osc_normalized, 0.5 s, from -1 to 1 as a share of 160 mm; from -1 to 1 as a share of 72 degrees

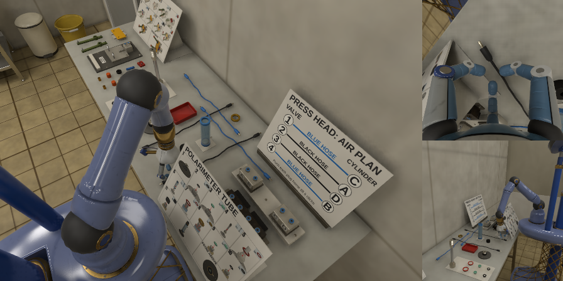R 332 212 38, -10 -21 -97, 87 46 -19, 28, tips 0 -22 133, 19 11 133, -19 11 133. Base. Camera 201 -321 982, 30 51 -81, 86 -50 0

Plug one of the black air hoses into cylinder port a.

[0.009, -0.047, -0.093, 0.001, -0.012, -0.049, 0.61, 0.000, 0.000, 0.000, 0.000, 0.000, 0.000, 0.000, 0.000, 0.000, 0.000, 0.000, 0.000]
